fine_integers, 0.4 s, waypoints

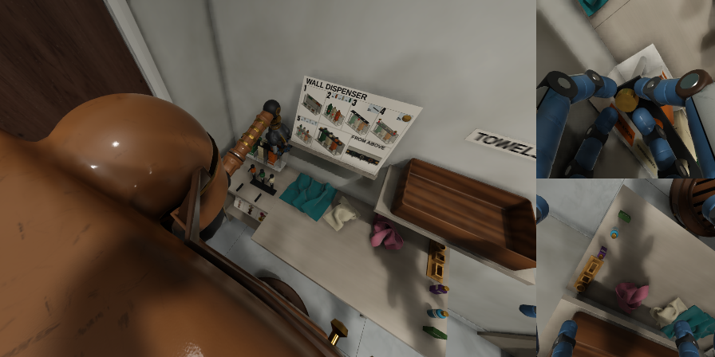R 487 -455 468, 0 0 -100, 0 100 0, 195, tips 0 -110 179, 109 0 179, 0 109 179, -109 0 179. L 684 546 198, 20 -10 -98, -91 -39 -15, 33, tips 0 27 178, 27 0 178, 1 -26 178, -26 0 178. Base. Head 45 53. Camera 88 51 946, 42 42 -80, 71 -70 0
48734,-45502,46772,-1,-31391,-20,19540,0,-10958,17893,10937,-12,17900,5,10936,17900,-10938,-11,17899,68387,54614,19837,-25727,17168,-3432,3272,0,2665,17842,2663,-7,17831,59,-2568,17842,-2551,-42,17801,0,0,0,7895,9303

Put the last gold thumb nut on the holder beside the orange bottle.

48693,-45480,46799,2,-31403,-1,19540,0,-10956,17894,10935,-12,17901,5,10935,17900,-10935,-12,17901,68391,54674,19815,-25712,17203,-3463,2570,0,2266,17941,2264,-8,17931,-17,-2191,17929,-2246,-2,17906,-46,15,-4,7893,9304
